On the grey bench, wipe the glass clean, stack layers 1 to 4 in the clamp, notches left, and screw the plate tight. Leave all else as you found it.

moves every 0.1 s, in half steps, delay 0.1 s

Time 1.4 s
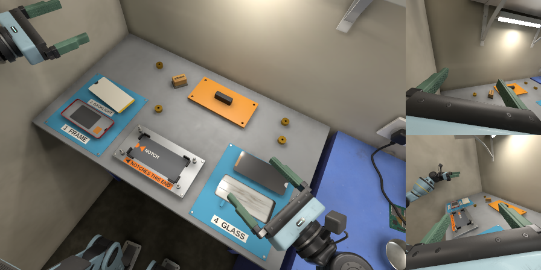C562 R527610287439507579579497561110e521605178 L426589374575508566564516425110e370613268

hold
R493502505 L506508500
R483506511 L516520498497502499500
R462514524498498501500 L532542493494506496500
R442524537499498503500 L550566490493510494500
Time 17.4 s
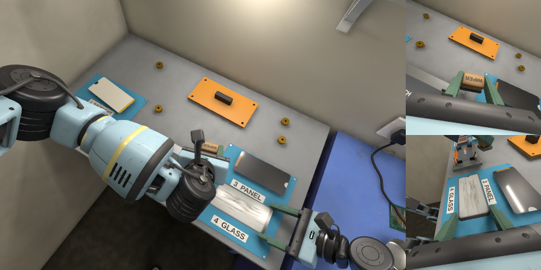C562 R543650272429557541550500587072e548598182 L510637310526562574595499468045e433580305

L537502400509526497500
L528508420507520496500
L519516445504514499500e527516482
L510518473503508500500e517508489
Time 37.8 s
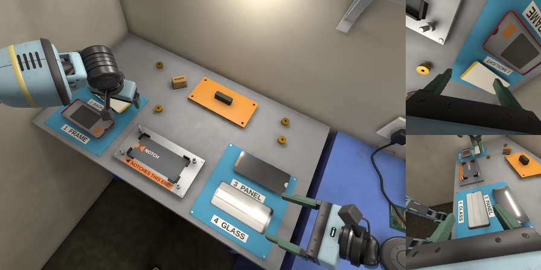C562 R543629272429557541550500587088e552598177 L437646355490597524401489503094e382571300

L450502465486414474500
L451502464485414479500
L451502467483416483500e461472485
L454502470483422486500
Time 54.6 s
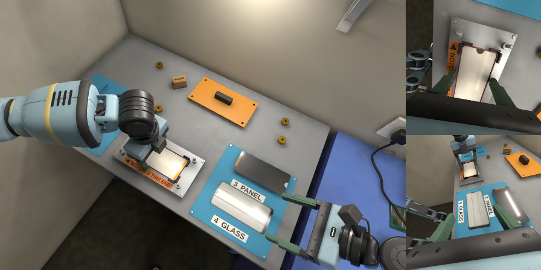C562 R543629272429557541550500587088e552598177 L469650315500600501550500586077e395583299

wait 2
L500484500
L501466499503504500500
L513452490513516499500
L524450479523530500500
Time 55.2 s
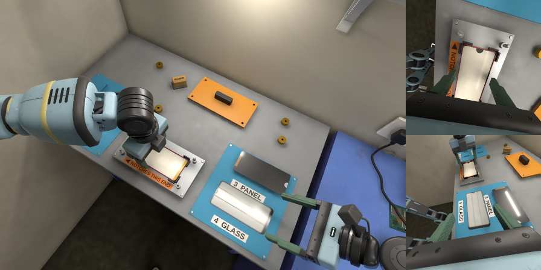C562 R543629272429557541550500587088e552598177 L469645314500600503552498585077e394581300

L537458469532546505500
L550468463541558508500
L554474458545564512500
L553474457548562518500
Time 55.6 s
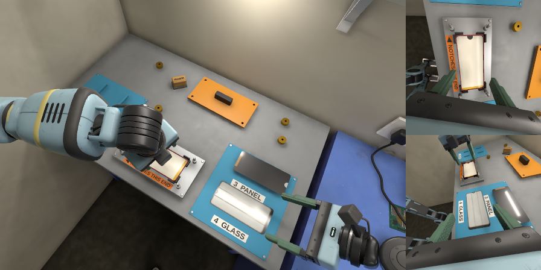C562 R543629272429557541550500587088e552598177 L478637307502596528580482557077e403583301

L553474457548560523500
L552474458548558526500
L547474463545550529500
L542478465538540527500
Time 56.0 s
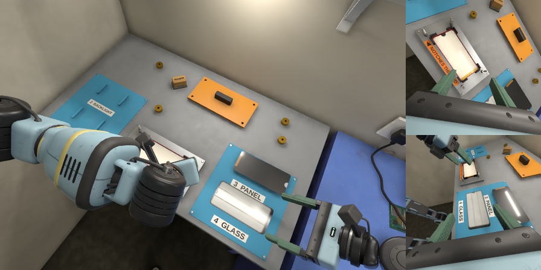C562 R543629272429557541550500587088e552598177 L490631297505579561599489506077e420588300

L529484475527526522500e566492502
L514492486515514513500e548478515
L507496496507506504500e524482513
hold
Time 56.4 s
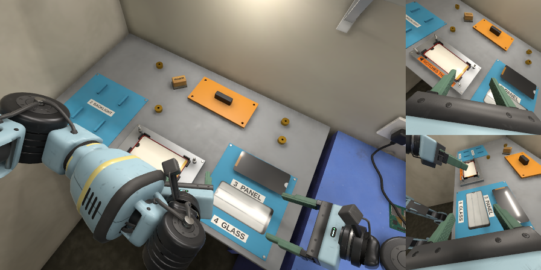C562 R543629272429557541550500587088e552598177 L495628294506570571600500491077e431585302

hold
hold
hold
B502503503
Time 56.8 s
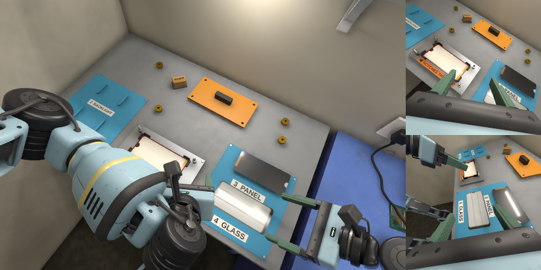C562 R543629272429557541550500587088e552598177 L495628294507570571600500491077e431585302

B504509507
B506515512
B509521517
B512526522
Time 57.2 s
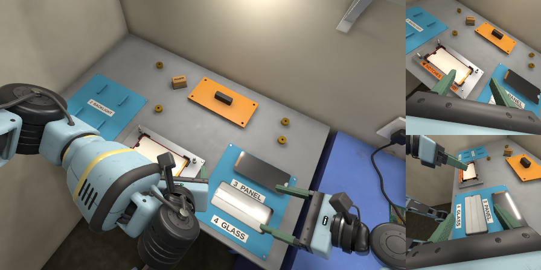C562 R538629280428557538547500588088e550598186 L489628300504570571600500495077e425585306

B513530525
B514533528
B515535529
B516536530
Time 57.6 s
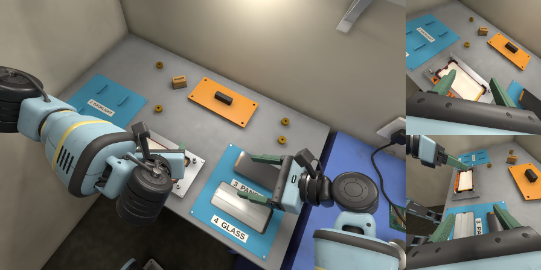C562 R524629300425557532539500592088e545598207 L474628316498571571600500503077e409585317

B516536530
B515534529
B514532528
B512529525
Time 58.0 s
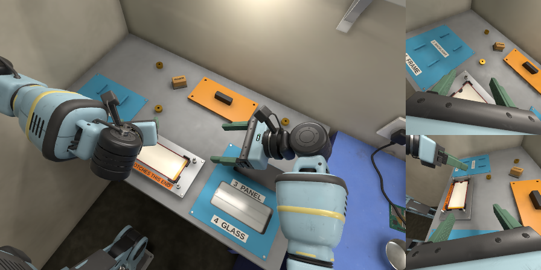C562 R508629320422557525531500595088e537598230 L457628332492571570599500511077e392585327

B511525521
B509520516
B507514512
B504508507
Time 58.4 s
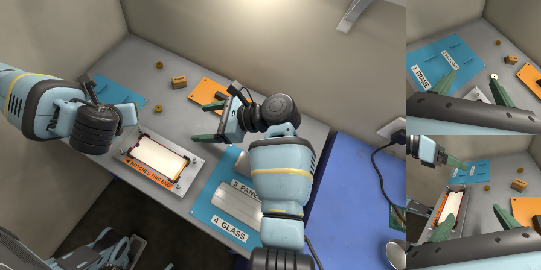C562 R497629332421557521526500597088e531598243 L446628341489571570599499517077e382585332

hold
hold
R510502492497500495506
R522508486493502488500
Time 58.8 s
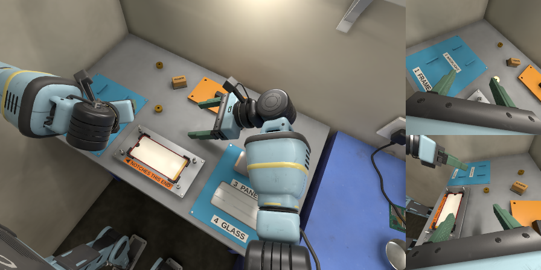C562 R498630332422559521526500597090e531598243 L445628341488571570599500517077e381585333

R541514475489504476500
R559520462484506468500
R575522453479508459500
R586526445477512451500
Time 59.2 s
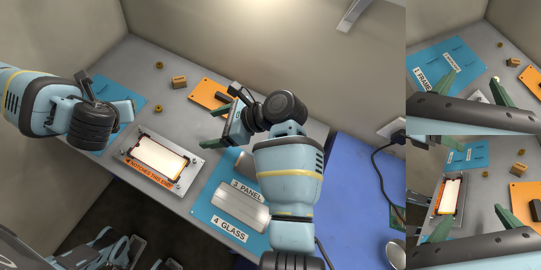C562 R512634323442580515532505595094e538597238 L445628342488571570599500517077e381585333

R591526442478512448500
R591526442479512450500
R592522444481512449500
R589520446482512451500
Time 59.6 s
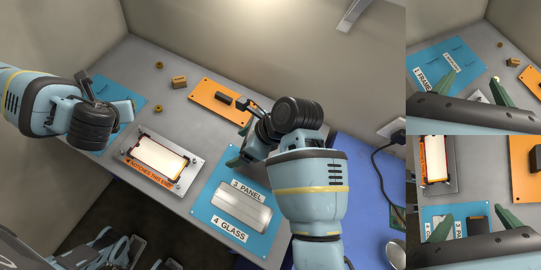C562 R530639312473596508542505591094e547594230 L445628342488571570599500517077e381585333

R573516454486512459500
R557512466490510469500
R536508478493506479500
R519504489496502489500
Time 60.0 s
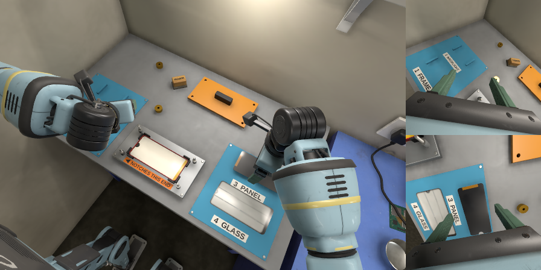C562 R542642305497600501549500587094e550593227 L445628342488571570599500517077e381585333

R506502494
R503500498499500498500
hold
hold
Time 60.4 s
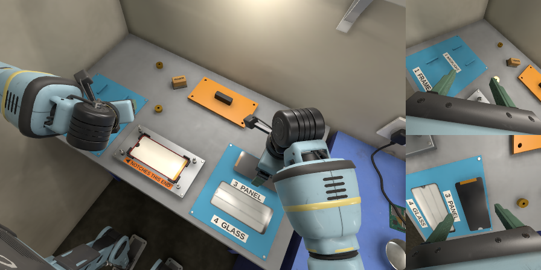C562 R544642304500600500549500587094e550592226 L445628342488571570599500517077e381585333

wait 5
R498500501
hold
hold
hold
R497514504500500500490
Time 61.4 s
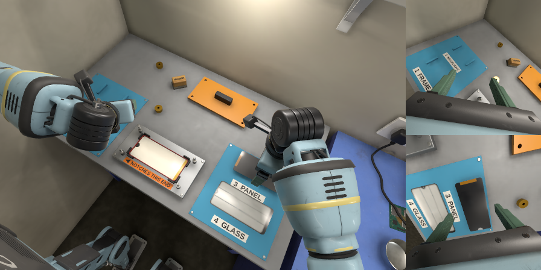C562 R543642304500600500549500587094e550592227 L445628342488571570599500517077e381585333

R495526507502498499500e497502504
R494536506
R496536505
R497530502
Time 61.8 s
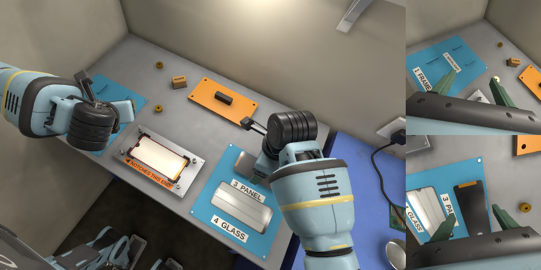C562 R542648305500600501549499587084e549594227 L445628342488571570599500517077e381585333

R498520501
R498512501
hold
R500500500
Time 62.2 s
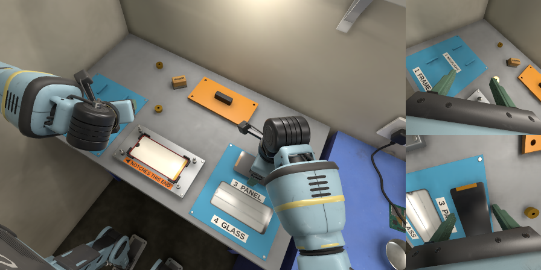C562 R542651306500600501549499587084e548594227 L445628342488571570599500517077e381585333

R502498499502500499478
hold
R500500500500500500500
hold
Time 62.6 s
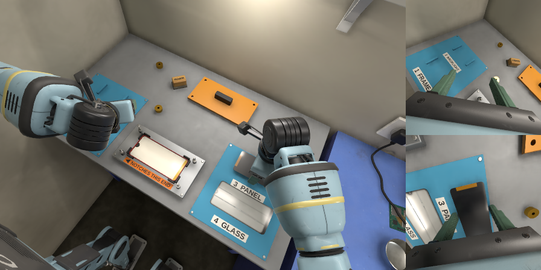C562 R542651306501600502549498587067e548594227 L445628342488571570599500517077e381585333

hold
hold
R500484500 L504500511
R497466499500496500500 L509500529
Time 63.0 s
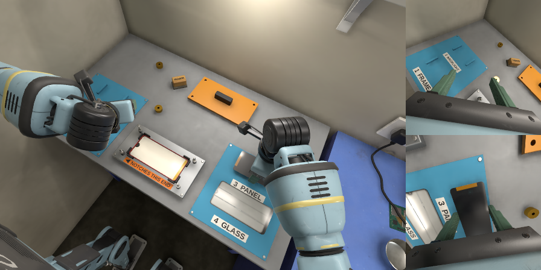C562 R542649306500600501548499588067e548594227 L446628343488571570599500517077e381585333

R488450502500484500500 L514498554
R474446503498466501500 L520500576
R457460506498442501500 L527500593
R441482505498420501500e507484521 L529498601
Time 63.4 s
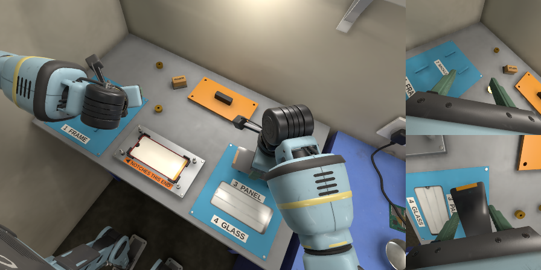C562 R537640306500600501525499597067e550592229 L449628358488571570598500517077e382581336

R430494507500410500500e505486525 L530498602
R430496507500408500500e500488528 L531498604
R430498507498408501500e496490530 L532500601
R433496508498408501500e494488533 L531498600
